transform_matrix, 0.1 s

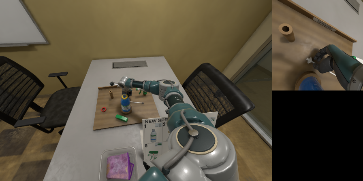R 586 -313 47, -29 30 -91, 63 -66 -41, 12, tips 15 34 125, 24 60 126, 7 61 125, -10 40 64, -21 38 58. Base. Head -39 47. Camera 116 -55 731, 53 -43 -73, -63 -78 0
matrix: 0.722 0.629 -0.287 0.586 0.692 -0.659 0.295 -0.313 -0.003 -0.412 -0.911 0.047; gripper: 0.012; thumb: 0.015 0.034 0.125; index: 0.024 0.060 0.126; middle: 0.007 0.061 0.125; ring: -0.010 0.040 0.064; little: -0.021 0.038 0.058
base: 0.000 0.000 0.000
head: -0.682 0.818

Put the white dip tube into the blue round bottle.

matrix: 0.713 0.636 -0.296 0.584 0.701 -0.653 0.286 -0.310 -0.012 -0.412 -0.911 0.047; gripper: 0.016; thumb: 0.015 0.032 0.125; index: 0.024 0.062 0.125; middle: 0.007 0.062 0.125; ring: -0.010 0.040 0.066; little: -0.021 0.039 0.060
